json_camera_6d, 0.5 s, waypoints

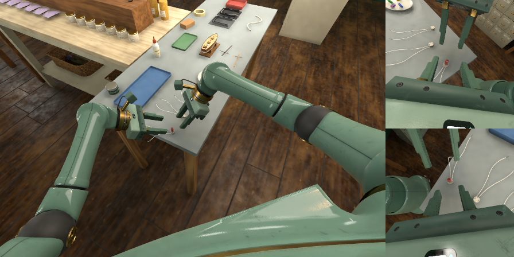R -41 -30 644, -52 60 61, -30 -79 53, 40. L -112 -14 623, 79 10 60, 30 80 -52, 50. Camera 587, 0 -56 -83
{"right": {"position": [-0.041, -0.030, 0.644], "rotation": [-0.797, -0.091, -0.597, -0.303, -0.795, 0.526], "gripper": 0.040}, "left": {"position": [-0.112, -0.014, 0.623], "rotation": [0.530, -0.596, -0.603, 0.299, 0.797, -0.524], "gripper": 0.050}}

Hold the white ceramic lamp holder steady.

{"right": {"position": [-0.045, -0.025, 0.648], "rotation": [-0.797, -0.092, -0.597, -0.303, -0.794, 0.527], "gripper": 0.024}, "left": {"position": [-0.110, -0.008, 0.634], "rotation": [0.529, -0.597, -0.603, 0.300, 0.797, -0.525], "gripper": 0.032}}
